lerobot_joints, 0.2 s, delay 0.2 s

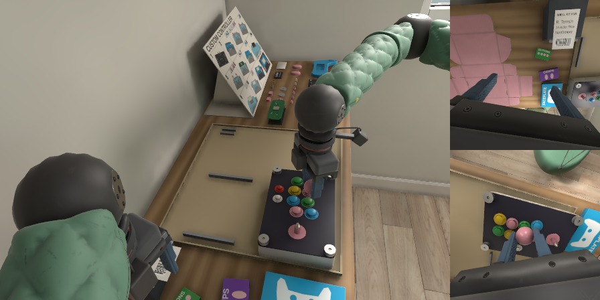R joints 88 33 -84 116 -89 95 -141, 647 -12 915, 0 0 -100, -70 71 0, 33. L joints 107 62 -93 104 100 -99 43, 742 394 1043, 0 0 -100, 0 -100 0, 110. Torso joints 542. Base. Camera 514 461 1447, 46 -61 -65, -84 -52 -11
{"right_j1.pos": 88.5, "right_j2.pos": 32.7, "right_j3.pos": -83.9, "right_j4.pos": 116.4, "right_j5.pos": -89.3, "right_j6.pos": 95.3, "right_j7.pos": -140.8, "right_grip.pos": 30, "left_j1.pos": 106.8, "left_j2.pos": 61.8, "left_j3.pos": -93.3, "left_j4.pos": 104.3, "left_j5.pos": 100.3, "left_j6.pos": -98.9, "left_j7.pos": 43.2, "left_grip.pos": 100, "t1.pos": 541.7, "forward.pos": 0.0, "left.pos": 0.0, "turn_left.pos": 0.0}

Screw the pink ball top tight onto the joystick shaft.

{"right_j1.pos": 88.8, "right_j2.pos": 24.9, "right_j3.pos": -83.5, "right_j4.pos": 112.5, "right_j5.pos": -89.1, "right_j6.pos": 95.8, "right_j7.pos": -155.3, "right_grip.pos": 21, "left_j1.pos": 106.9, "left_j2.pos": 61.7, "left_j3.pos": -93.3, "left_j4.pos": 104.4, "left_j5.pos": 100.3, "left_j6.pos": -98.9, "left_j7.pos": 43.3, "left_grip.pos": 100, "t1.pos": 541.7, "forward.pos": 0.1, "left.pos": 0.1, "turn_left.pos": 0.0}
